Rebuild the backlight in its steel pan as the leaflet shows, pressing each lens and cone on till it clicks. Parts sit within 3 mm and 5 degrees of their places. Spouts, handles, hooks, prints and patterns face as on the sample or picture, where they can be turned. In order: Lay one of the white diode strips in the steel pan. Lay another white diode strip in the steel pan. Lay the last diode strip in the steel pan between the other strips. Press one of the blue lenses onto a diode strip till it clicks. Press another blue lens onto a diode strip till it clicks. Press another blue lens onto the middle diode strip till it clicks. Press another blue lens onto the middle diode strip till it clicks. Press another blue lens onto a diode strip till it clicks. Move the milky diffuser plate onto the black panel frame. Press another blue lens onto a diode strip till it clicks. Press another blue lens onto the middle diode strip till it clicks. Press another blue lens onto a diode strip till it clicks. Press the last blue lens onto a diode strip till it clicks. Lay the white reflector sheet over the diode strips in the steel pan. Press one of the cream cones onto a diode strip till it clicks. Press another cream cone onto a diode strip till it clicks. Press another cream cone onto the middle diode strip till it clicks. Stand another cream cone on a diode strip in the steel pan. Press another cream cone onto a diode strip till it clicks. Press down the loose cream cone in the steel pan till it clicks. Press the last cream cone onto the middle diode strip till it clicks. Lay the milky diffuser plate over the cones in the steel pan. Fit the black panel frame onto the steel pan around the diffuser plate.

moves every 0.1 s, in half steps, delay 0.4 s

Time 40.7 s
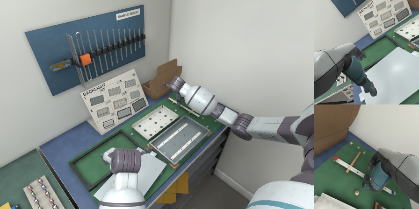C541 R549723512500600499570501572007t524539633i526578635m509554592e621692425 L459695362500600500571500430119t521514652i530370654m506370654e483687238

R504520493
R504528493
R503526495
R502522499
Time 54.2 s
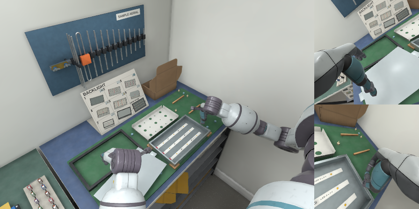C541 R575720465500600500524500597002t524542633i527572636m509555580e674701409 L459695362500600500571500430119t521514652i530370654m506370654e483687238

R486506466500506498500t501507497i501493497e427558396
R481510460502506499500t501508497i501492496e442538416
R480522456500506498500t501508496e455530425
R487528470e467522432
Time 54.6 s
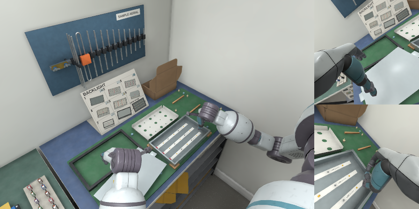C541 R569720454499600500529500596002t524542633i528572636m509556579e663712397 L459694362500600500571500430119t521514652i530370654m506370654e483687238

R494526490t501506498i501494497e478516445
R500518498t500503499i500496498e490508467
hold
R500498502
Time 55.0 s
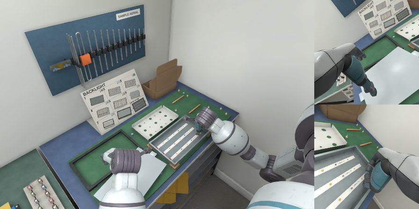C541 R566723445500600499533501594002t524542633i527572636m509556579e650722377 L459695362500600500571500430119t521514652i530370654m506370654e483688238

hold
R500502500
R500510502
R499518504
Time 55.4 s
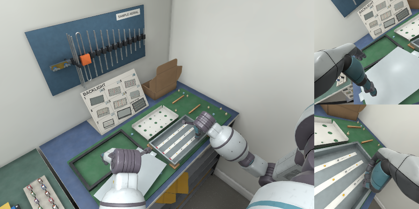C541 R565727443500600500534500594002t524541633i527572636m509556579e647724369 L459695362500600500571500430119t521514652i530370654m506370654e483687238

R500520502
R500518500
hold
R502504500
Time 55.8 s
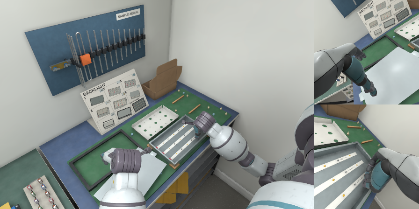C541 R565728444500600500534500594002t524541633i527572636m509556579e647724369 L459695362500600500571500430119t521514652i530370654m506370654e483687238

hold
hold
R500504500m500500501
R500508500t501506498i501494497
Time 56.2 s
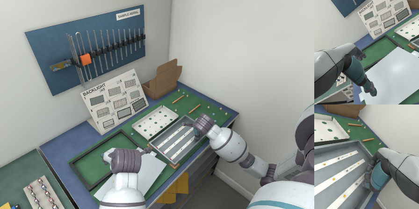C541 R565731444500600500534500594002t524542633i527572636m509556579e648724368 L459695362500600500571500430119t521514652i530370654m506370654e483687238

R500512500t501510496i502491495
R500520500t502514494i503487493
R500526500t502515493i503485492
R500530500t503517492i503483491m500500499
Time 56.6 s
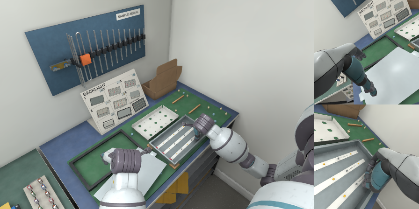C541 R565731444500600500534500594002t524541633i527572636m509556579e648724368 L459695362500600500571500430119t521514652i530370654m506370654e483687238

R498530500t503519491i503481489
R500530500t503520491
Rt503520492
hold
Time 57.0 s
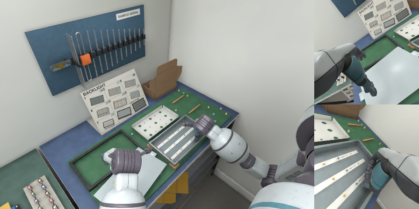C541 R565732444500600500534500594002t524542632i528572635m509556580e648724367 L460695362500600500571500430119t521514652i530370654m506370654e483687238

R500526500
R500518500
R498508500t502515495i503485493
R498504500t500505498i501495498
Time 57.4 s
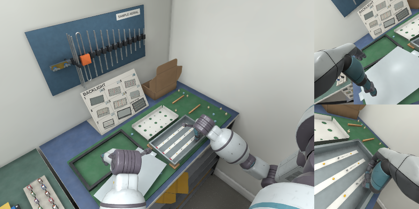C541 R565732444500600501534500594003t524541631i527572634m509556579e648724367 L460695361500600500571500430119t521514652i530370654m506370654e483687238

R500502502t500499499i500500499
R500500502
R500500500t500498500i500502500
Rt500498500
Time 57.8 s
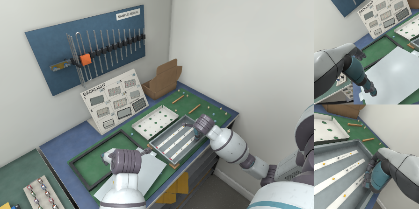C541 R565732444500600500534500594002t524542632i527572635m509556579e648724367 L459695362500600500571500430119t521514652i530370654m506370654e483688238

Rt500498501i499504501m500499504
Rt500499501i499504500m500500507
Ri499503500m500500507
Rt500500501m500500507
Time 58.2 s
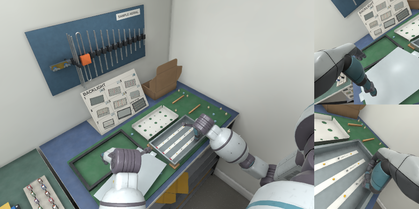C541 R565731444500600500534500594004t524540631i527573634m509556579e648724367 L459694362500600500571500430119t521514652i530370654m506370654e483687238

Rm500499506
Rm500499505
hold
hold
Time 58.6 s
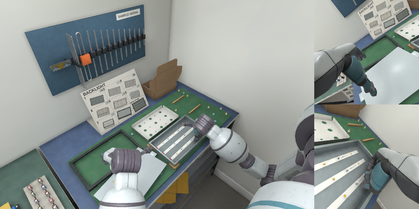C541 R565731444500600500534500594007t524539632i526577635m509555586e648724367 L459695362500600500571500430119t521514652i530370654m506370654e483687238

R500486500t500498500i500502500m500500501
R503470503e498498518
R519458515500492500500
R540458530500484500500
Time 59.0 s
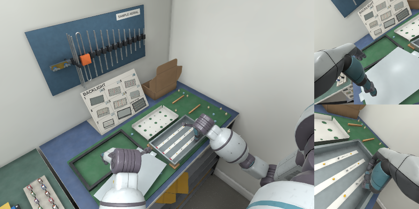C541 R565731444500600500534500594007t524539633i526577635m509554592e648724367 L459695362500600500571500430119t521514652i530370654m506370654e483687238

R558472547500478500500
R571490556500474500500e586480527
R578498560500472500500e599476524
R577498562500470502500e600472520
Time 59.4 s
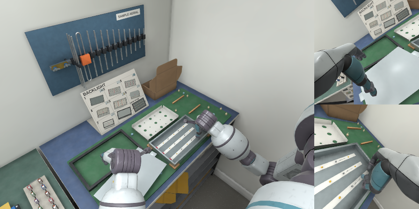C541 R568724446500600500530500595009t524537633i526579635m509554593e649723370 L459695362500600500571500430119t521514652i530370654m506370654e483687238

R575502562500470502500e597468516
R574502559500472500500
R569504554502474500500
R562508548501476502500
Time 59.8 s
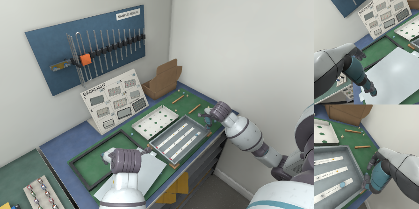C541 R583722459501600500510500599010t524537633i526579635m509554593e665719377 L459695362500600500571500430119t521514652i530370654m506370654e483687238

R545512536500484502500
R526514521500490500500
R510510509
hold
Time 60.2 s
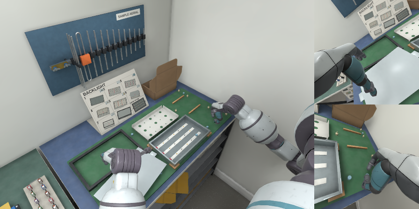C541 R598722471501600500489500599010t524537633i526579635m509554593e685712381 L459695362500600500571500430119t521514652i530370654m506370654e483687238

hold
hold
R495514497
R487528495
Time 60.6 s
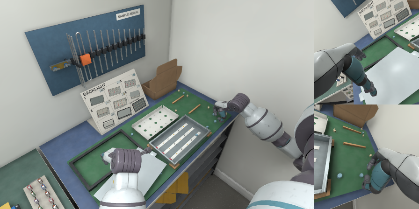C541 R603724476500600500482500598010t524537633i526579635m509554593e692708381 L459695362500600500571500430119t521514652i530370654m506370654e483687238

R489532495
R494530499
R498528500
R502524500
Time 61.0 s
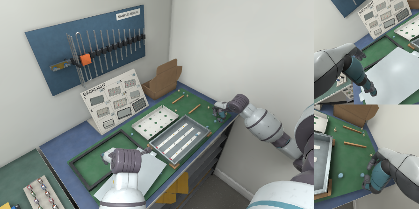C541 R603726475500600500482500598010t524537633i526579635m509554593e692709380 L459695362500600500571500430119t521514652i530370654m506370654e483687238

R502514500
hold
Ri499501502
hold
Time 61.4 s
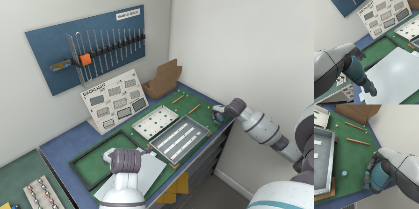C541 R601733475501600500482501598010t524537633i526579635m509554593e691710378 L459695362500600500571500430119t521514652i530370654m506370654e483687238

Rt500500501
R500500498
R500496500t500502500i500500501
R500496500t500505500i500496501
Ri501495500
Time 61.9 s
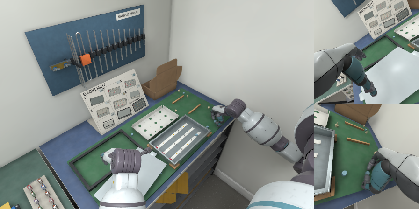C541 R601733475500600500482500598009t524537633i526579634m509554593e691710377 L459695362500600500571500430119t521514652i530370654m506370654e483687238

Rt500504500i501495500
Rt500503500i501495500
Ri500495500
Rt500499499i500499499
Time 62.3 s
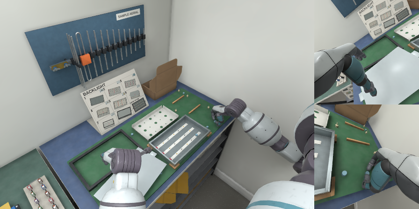C541 R601732475500600500482500598006t524540633i526577636m509554593e691710377 L459695362500600500571500430119t521514652i530370654m506370654e483687238

Rt501501498i501497498m500500498
R500498500m500500496
R500486500t500504499i500496499
R496470499t500504499m500500497e500494516
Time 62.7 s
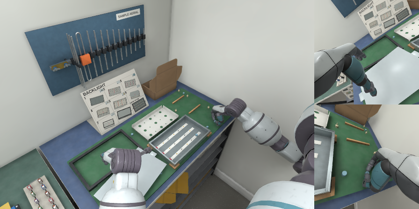C541 R601732475500600500482500598001t524542634i527572636m509554593e691710377 L459695362500600500571500430119t521514652i530370654m506370654e483687238

R481454495500506500500t500505499m500500497e481500526
R461448492500514500500t501506498i501495498m500500497
R431462487500522500500i501494497m500500497
R408482481500528500500t501507497m500500497
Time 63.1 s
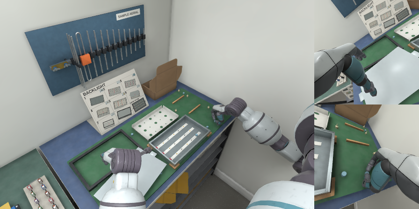C541 R601730475500600500482500598001t524542633i527572635m509554589e691710378 L459695362500600500571500430119t521514652i530370654m506370654e483687238

R399496477500532498500i501493496m500500497
R399498477499532498500
R398500479500532500500t501508497i502492496m500501497e377516513
R400500480500532500500t501509496i502491495
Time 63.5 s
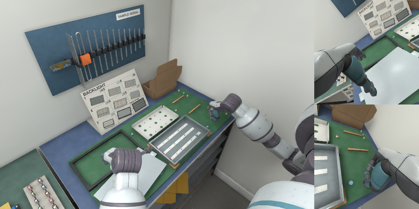C541 R590721472499600500495500600000t524542633i527572636m509554585e681713383 L460695362500600500571500430119t521514652i530370654m506370654e483687238

R404502479500530498500
R408504479500528498500m500501498
R420510482500524500500
R435518486500520500500
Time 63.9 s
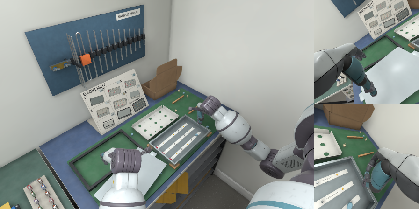C541 R568721467500600500519500598001t524542633i527572636m509555582e654718386 L459695362500600500571500430119t521514652i530370654m506370654e483687238

R463526491500512500500e467498494
R488528497
R502518500
hold
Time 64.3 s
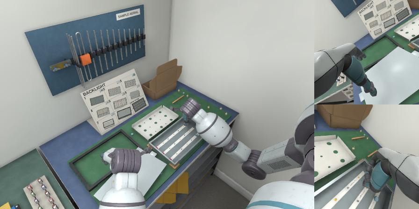C541 R550723463500600500539500592001t524542633i527572636m509556579e630719385 L459695362500600500571500430119t521514652i530370654m506370654e483687238

hold
hold
R502510500
R504518501
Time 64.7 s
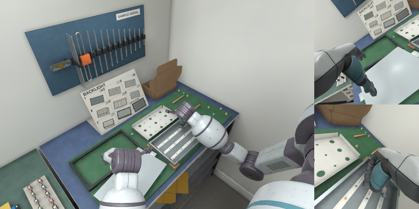C541 R547727462500600500542500591001t524542633i527572636m509556579e626719383 L459695362500600500571500430119t521514652i530370654m506370654e483687238

R504520499
R500516500
R500510500
hold
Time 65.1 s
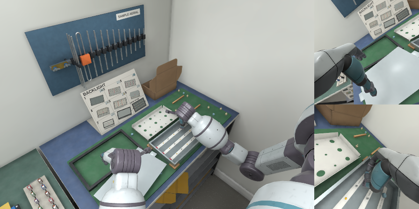C541 R547729462500600500542500591001t524542633i527572636m509556579e626719383 L459695362500600500571500430119t521514652i530370654m506370654e483687238

hold
hold
R500506500t502511495i502489494
R500508500t502517492i503483490
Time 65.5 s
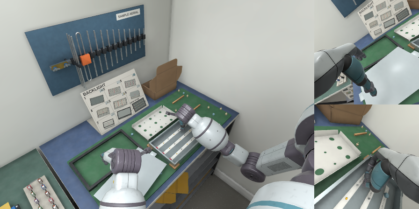C541 R547731462500600500542500591001t524542633i527572636m509556579e627719382 L459695362500600500571500430119t521514652i530370654m506370654e483687238

R500514500t503520490i504481488
R500520500i503480488
R500526500t503521490
R500532500
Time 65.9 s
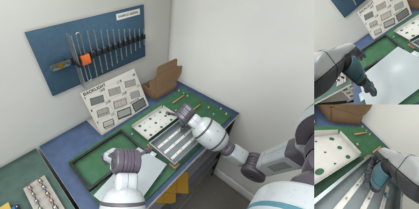C541 R547731462500600500542500591001t524542633i528572636m509556579e627719382 L459695362500600500571500430119t521514652i530370654m506370654e483687238

R500532500
hold
hold
hold
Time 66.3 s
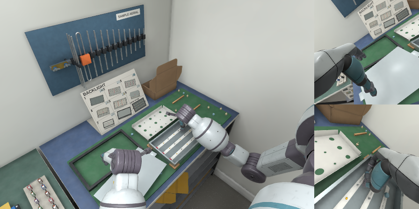C541 R547731462499600501542500591001t524542633i528572635m509556579e627719381 L460695361500600500571500430119t521514652i530370654m506370654e483687238

R500520502
R500508502t502516493i502484492
R500504502t500505498i500494498
R500502500t500500499i501500500
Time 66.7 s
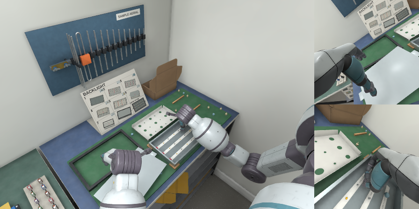C541 R547731462499600501542499591002t524542632i528572635m509556579e627720381 L460695361500600500571500430119t521514652i530370654m506370654e483687238

R500500500t501499500i501501500
Rt500499500i500502500
Rt500498500i500502500
Rt500497500i500503500
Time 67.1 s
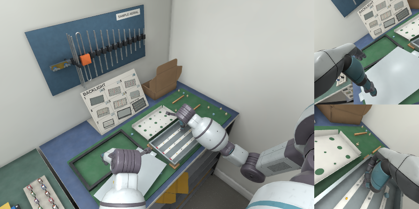C541 R547731462500600500542500591002t524542633i527572636m509556579e627720381 L459695362500600500571500430119t521514652i530370654m506370654e483688238

Ri499504500m500499505
Rm500498509
R500498498t500500501m500498509
R500482498t500498501i499503500m499500507
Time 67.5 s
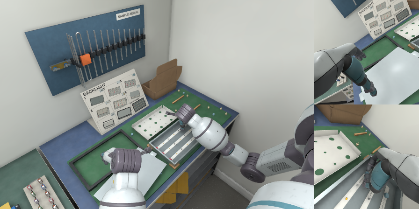C541 R547731462500600500542500591004t524540633i528574635m509556579e627720381 L459694362500600500571500430119t521514652i530370654m506370654e483687238

R504464501500498500500i499502500m499500505
R516458502500486500500e521494522
R531464499500474500500m500500502e552498523
R544480498498468500500
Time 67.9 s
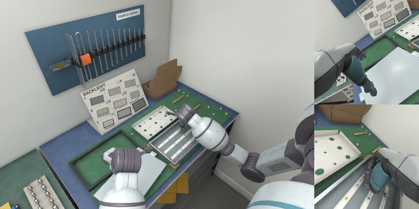C541 R547730462500600500542500591007t524539633i527577636m509554589e627720381 L459695362500600500571500430119t521514652i530370654m506370654e483687238

R548494499498464500500
R547500501500462500500
R547502501500462500500
R547502501500464502500
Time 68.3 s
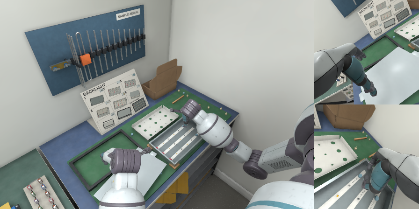C541 R551722462500600500530500596010t524537633i526579636m508554593e632719385 L459695362500600500571500430119t521514652i530370654m506370654e483687238

R547502501500464502500
R548502499500464502500
R548502499498464500500e593476506
R548502499498462500500
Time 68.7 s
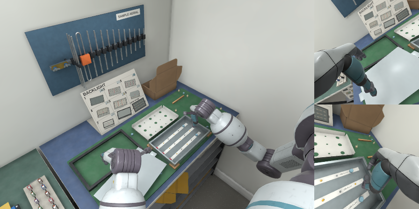C541 R562721463501600500501500600010t524537633i526579636m508554593e650718387 L459695362500600500571500430119t521514652i530370654m506370654e483688238

R547502501500462502500
R545502501500464502500
R545502501498464501500
R543504500498466501500
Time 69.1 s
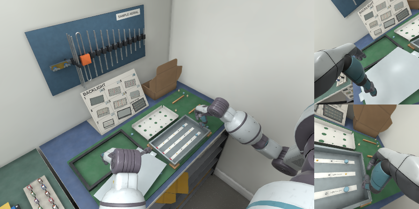C541 R572721463501600500474500596010t524537633i526579636m508554593e669715387 L459695362500600500571500430119t521514652i530370654m506370654e483687238

R541508502500470500500
R531512501500478500500
R518514500500486502500
R508510500
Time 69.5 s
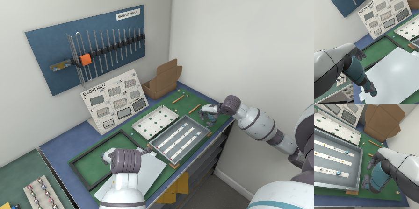C541 R582722463501600500448500585010t524537633i526579636m508554593e688707389 L459695362500600500571500430119t521514652i530370654m506370654e483687238

hold
hold
R492516498498500500500
R486530497
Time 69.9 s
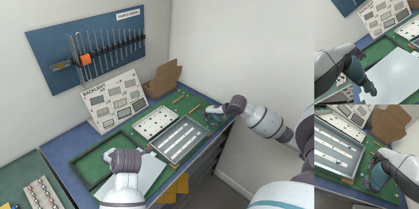C541 R587724463500600500435500576010t524537633i526579636m508554593e700701389 L459695362500600500571500430119t521514652i530370654m506370654e483687238

R488534497
R492532498
R498530500
R500526500
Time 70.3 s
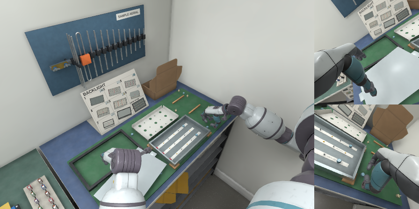C541 R586726463500600500435500576010t524537633i526579636m508554593e700701388 L459695362500600500571500430119t521514652i530370654m506370654e483687238

R500516500
hold
Ri500501501
R500510498
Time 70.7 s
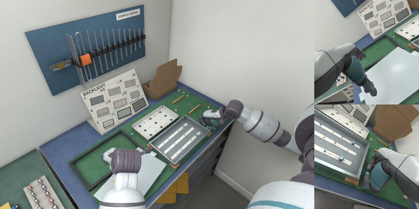C541 R585733463500600500436500576010t524537633i526579635m508554593e698703386 L459695362500600500571500430119t521514652i530370654m506370654e483687238

hold
R500506498i499501502
R501502496t499500500
R501498496
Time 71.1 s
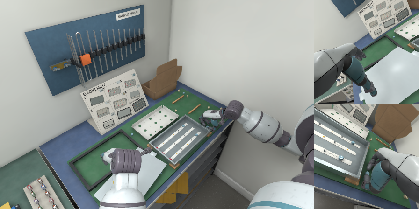C541 R585733463500600500436500577010t524537633i526579634m508554593e698703385 L459695362500600500571500430119t521514652i530370654m506370654e483687238

R501496496
Ri500500501
hold
Rt500501500i500497499
Rt501504500i501494499
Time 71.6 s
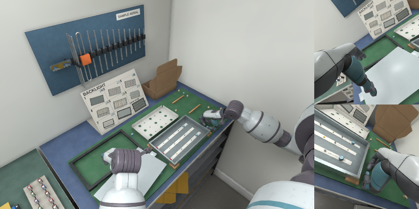C541 R585733462500600500436500577010t524537633i526580636m508554593e699703385 L459695362500600500571500430119t521514652i530370654m506370654e483687238

Ri501494499
Ri501495500
Rt500502500i501495500
Rt500502500i501495500
Rt500498500i500499499
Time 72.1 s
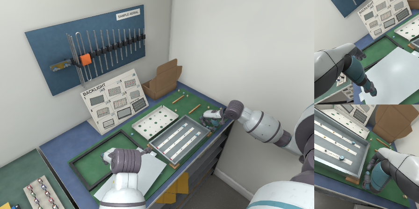C541 R585732462500600500436500576007t524538633i526577636m508554593e699703385 L459695362500600500571500430119t521514652i530370654m506370654e483687238

Rt500501499i500498498m500500499
R500498500t500503498i500498498m500500497
R500486500t500504499i500497499m500500496
R496470499m500500496
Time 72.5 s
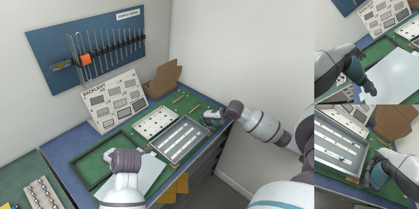C541 R585732462500600500436500576002t524541633i527572636m508554593e699703386 L459695362500600500571500430119t521514652i530370654m506370654e483687238

R483456496500506500500t501504499i501496499m500500496
R465450491500512500500t501505498i501495498m500500496
R438462483500520498500i501496499m500500496
R417482478500526498500m500500496
